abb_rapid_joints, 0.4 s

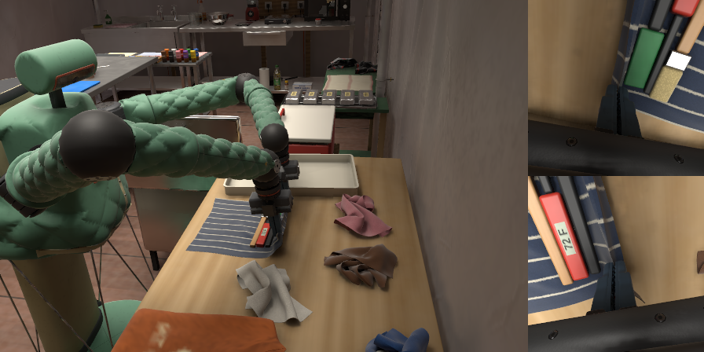R joints -53 143 47 117 100 -59 -15, 713 -162 53, 14 -1 -99, 98 -10 15, 2. L joints 96 33 -94 111 -94 85 -18, 728 27 52, 15 -2 -99, -98 10 -15, 2. Torso joints 508. Base. Camera 799 -1165 746, -10 88 -46, 99 9 -4
T_ROB_R: MoveAbsJ [-53.2,143.0,47.3,117.0,100.2,-59.3,-15.4], vmax, fine, tool0;
T_ROB_R: g_MoveTo 1.6;
T_ROB_L: MoveAbsJ [96.0,33.4,-94.1,110.8,-94.2,84.6,-18.0], vmax, fine, tool0;
T_ROB_L: g_MoveTo 1.6;
Set_torso [508.4];
Set_base [0.0,0.0,0.0];

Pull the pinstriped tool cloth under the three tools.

T_ROB_R: MoveAbsJ [-50.3,143.0,45.1,122.9,89.7,-56.2,-5.6], vmax, fine, tool0;
T_ROB_R: g_MoveTo 0.4;
T_ROB_L: MoveAbsJ [96.5,35.2,-94.7,116.8,-102.0,82.6,-13.1], vmax, fine, tool0;
T_ROB_L: g_MoveTo 0.3;
